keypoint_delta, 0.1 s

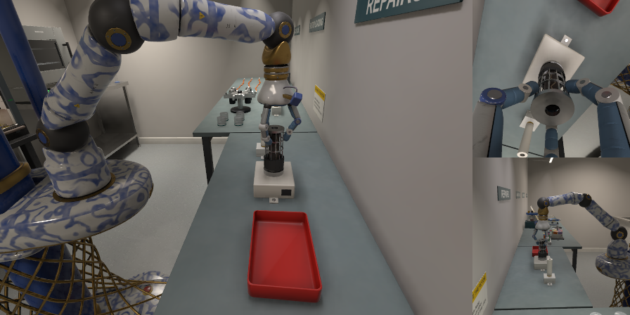R 92 232 596, 0 100 -1, -99 0 15, 43, tips 0 -29 146, 27 15 146, -25 15 146. Camera 388, -2 44 90, 100 5 0

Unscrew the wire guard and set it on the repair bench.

R500497500485500521515500479t500525489i468482481m531483482
